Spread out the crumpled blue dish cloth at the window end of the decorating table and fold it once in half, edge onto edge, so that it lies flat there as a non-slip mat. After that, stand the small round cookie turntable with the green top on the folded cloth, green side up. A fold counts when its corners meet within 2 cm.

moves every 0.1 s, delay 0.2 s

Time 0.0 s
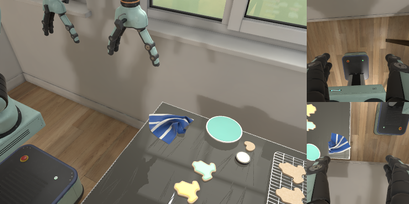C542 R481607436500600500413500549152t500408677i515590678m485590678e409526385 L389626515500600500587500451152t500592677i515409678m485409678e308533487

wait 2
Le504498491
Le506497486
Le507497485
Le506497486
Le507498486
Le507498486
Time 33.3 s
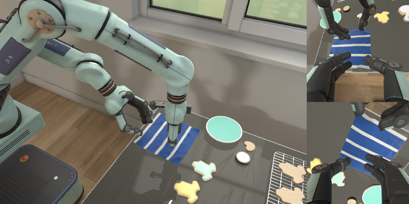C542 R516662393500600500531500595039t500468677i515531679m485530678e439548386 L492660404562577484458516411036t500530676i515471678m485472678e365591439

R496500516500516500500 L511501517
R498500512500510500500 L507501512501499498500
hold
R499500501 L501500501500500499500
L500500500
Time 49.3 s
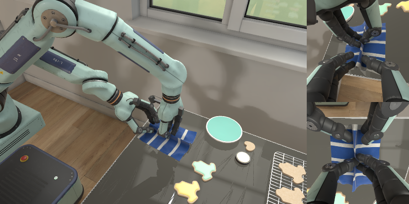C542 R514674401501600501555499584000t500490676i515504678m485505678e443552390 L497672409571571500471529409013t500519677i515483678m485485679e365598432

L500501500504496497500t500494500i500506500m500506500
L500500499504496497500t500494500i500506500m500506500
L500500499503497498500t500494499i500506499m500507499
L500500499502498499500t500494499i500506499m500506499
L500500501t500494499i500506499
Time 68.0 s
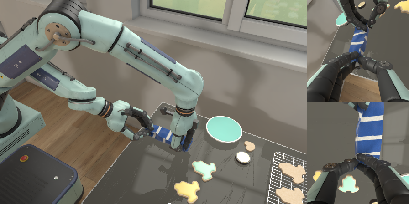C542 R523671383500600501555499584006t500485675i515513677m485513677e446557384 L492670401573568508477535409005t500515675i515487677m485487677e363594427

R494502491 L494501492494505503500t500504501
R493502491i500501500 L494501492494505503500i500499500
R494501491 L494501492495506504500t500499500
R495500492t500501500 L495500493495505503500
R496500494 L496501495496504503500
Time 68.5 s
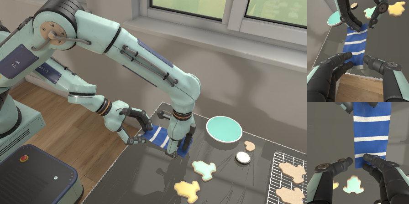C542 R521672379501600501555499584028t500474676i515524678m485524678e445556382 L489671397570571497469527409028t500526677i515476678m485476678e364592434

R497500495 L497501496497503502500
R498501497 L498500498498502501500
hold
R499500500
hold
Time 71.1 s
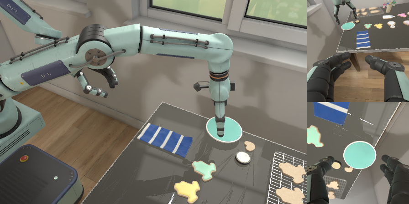C542 R563654406521598496520500598146t500415677i515584678m485584678e460582399 L453640431573562471458508410040t500532676i515470678m485469678e334542461

Ri500505500m500504500
Rt500498499i500502500
R500501500t500498499
R502506499
R505511499500501499500
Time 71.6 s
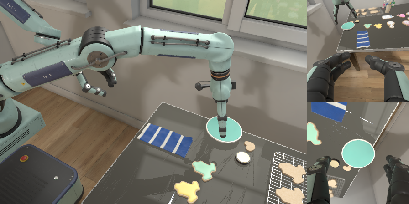C542 R564655406522598496519500598152t500409677i515591678m485590678e460582399 L453640431573562471458508410040t500532676i515470678m485469678e333542462

R508519500
R510523500500500499500
R509525500499500499500
R507523500499500498500
R504519500
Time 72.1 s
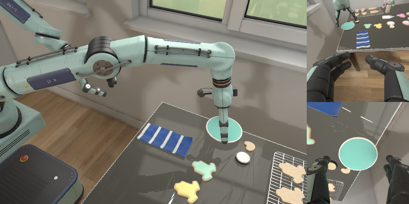C542 R568664406523597495520500598152t500408676i515591678m485590678e463592400 L453640431573562471458508410040t500532676i515470678m485469678e333542462

R501515500
R500512500
R500509500
hold
hold
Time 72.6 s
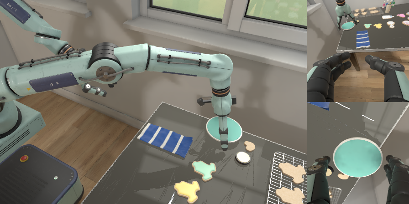C542 R569672406524597495520500598152t500408676i515591678m485590678e464595400 L453640431573562471458508410040t500532676i515470678m485469678e333542462

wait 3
Rt500504500i500496500m500495500
Rt500507500i500492500m500492500
Rt500510500i500490500m500490500
Rt500510500i500490500m500490500
Rt500509500i500490500m500490500
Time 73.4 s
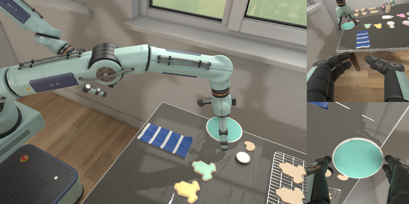C542 R569672406524597495520500598147t500414677i515584678m485583678e464595400 L453640431573562471458508410040t500532676i515470678m485469678e333542462

Ri500490500m500490500
Rt500499501i500499500m500497501
Rt500510504i500494502m500491503
Rt500522505i500487503m500484503
Rt500525504i500483503m500481503
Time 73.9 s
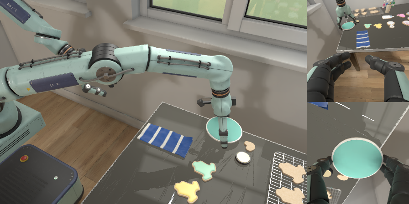C542 R569672406524597495520500598134t500418676i515575678m485576678e464595400 L453640431573562471458508410040t500532676i515470678m485469678e333542462

Rt500526503i500481502m500478502
Rt500526502
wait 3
R500498500
R500495501
R500489501501500500500
R499484500
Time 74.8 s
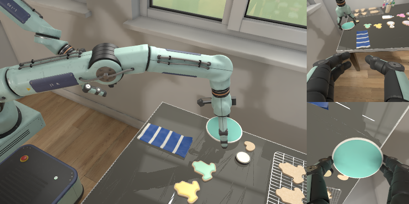C542 R569672406524597495520500598130t500421677i515573679m485575678e464595400 L453640431573562471458508410040t500532676i515470678m485469678e333542462

R495481499501501500500
R490482499
R484485498500502500500
R479490497500503500500
R475494496500504501500
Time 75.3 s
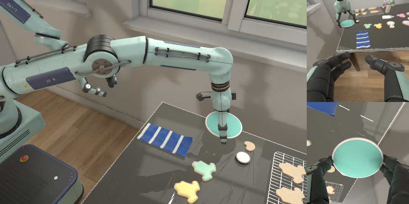C542 R565664405524597496521499598130t500421677i515573679m485575678e461584399 L453640431573562471458508410040t500532676i515470678m485469678e333542462

R470496495500504501500
R467498495500505500500
R463498494500505500500
R459498494500506501500e477464490
R455498493500506501500
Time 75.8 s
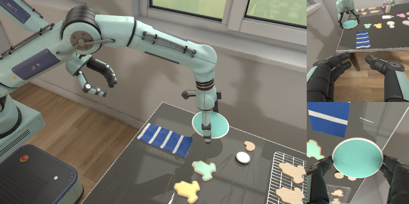C542 R549663403524597494529499596130t500421677i515573679m485575678e451563396 L453640431573562471458508410040t500532676i515470678m485469678e333542462

R453498492500506501500
R452499492500506501500
R452499493500507501500
R456500492500507501500
R462503494500505501500
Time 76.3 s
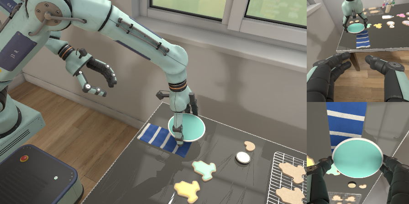C542 R522662399523597491541499591130t500421677i515573679m485575678e436545391 L453640431573562471458508410040t500532676i515470678m485469678e333542462

R470507496500504501500
R481511497
R489514498499502501500
R495515499
R499513500
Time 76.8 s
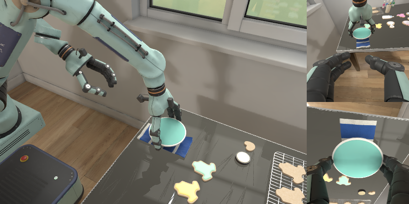C542 R511668397521597490546499589130t500421677i515573679m485575678e431540390 L453640430573562471458508410040t500532676i515470678m485469678e333542461

R500509500
R500506500
R500503500
R500502500
hold
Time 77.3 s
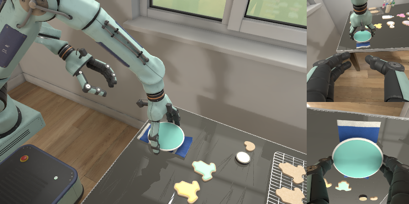C542 R511672397521597489546500589130t500421677i515573679m485575678e433542391 L453640431573562471458508410040t500532676i515470678m485469678e333542461

hold
Rt500519503i500485502m500483502
Rt500508502i500494501m500494501
Rt500499500i500501500m500501500
hold
Ri500501500m500501500
Rt500500501
Rt500498500i500502500m500502500
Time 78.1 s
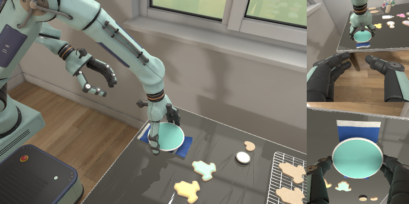C542 R511672397521597489546500589135t500419677i515576679m485577678e434543392 L453640431573562471458508410040t500532676i515470678m485469678e333542461

Rt500495500i500507500m500507500
Rt500492499i500511500m500510500
Rt500495501i500512500m500511500
Rt500497501
Rt500497500
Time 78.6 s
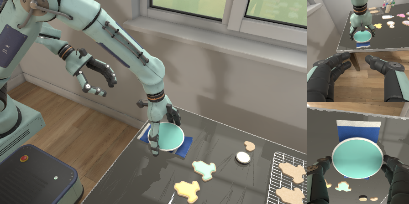C542 R511672397521597489546500589152t500411677i515588678m485588678e434543392 L453640431573562471458508410040t500532676i515470678m485469678e333542461

hold
hold
R499494500
R499487500
R499476501
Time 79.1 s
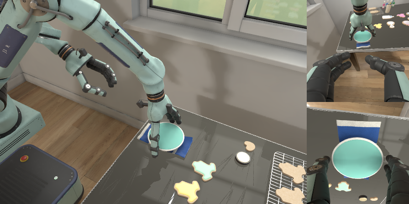C542 R511671397521597489546500589152t500407677i515591678m485591678e433542391 L453640431573562471458508410040t500532676i515470678m485469678e333542461

R499466501
R496457503
R493452505
R491450507
R489452508500500500500
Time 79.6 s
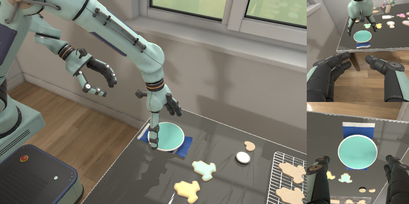C542 R509653398522597489546499589152t500407677i515591678m485591678e423535388 L453640431573562471458508410040t500532676i515470678m485469678e333542461

R489457509
R490463508
R493474506
R496483504
R498492502
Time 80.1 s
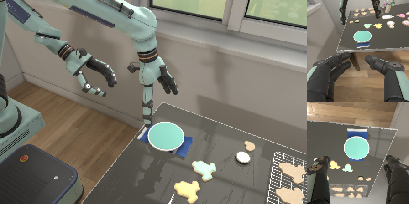C542 R504632402522597490546499589152t500407677i515591678m485591678e412528384 L453640431573562471458508410040t500532676i515470678m485469678e333542462

hold
hold
hold
hold
hold
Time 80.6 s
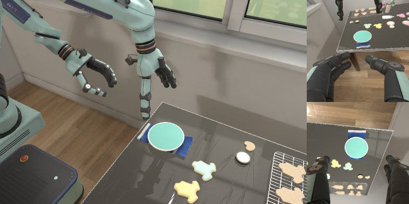C542 R504630402522597489546499589152t500407677i515591678m485591678e411528383 L453640431573562471458508410040t500532676i515470678m485469678e333542461

hold
hold
hold
hold
hold
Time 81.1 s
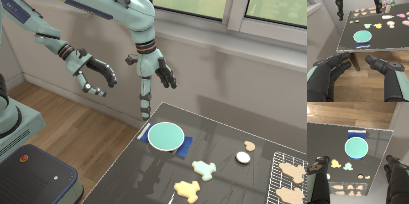C542 R504630402521597489546499589152t500407677i515591678m485591678e411528383 L453640431573562471458508410040t500532676i515470678m485469678e333542461

done
